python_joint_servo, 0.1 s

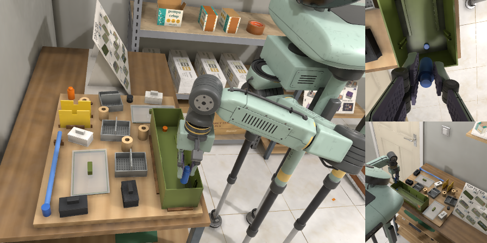R joints -103 104 70 121 -113 -99 78, 520 241 170, 0 0 -100, -98 18 0, 20. Torso joints 605. Base. Camera 730 754 779, -24 -74 -63, -97 18 16
arm.servo_j([-1.795, 1.816, 1.215, 2.108, -1.967, -1.735, 1.366])
arm.gripper.move(0.020)
torso.move(0.605)
base.move(0.000, 0.000, 0.000)

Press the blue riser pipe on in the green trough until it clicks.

arm.servo_j([-1.804, 1.782, 1.277, 2.156, -1.910, -1.688, 1.353])
arm.gripper.move(0.000)
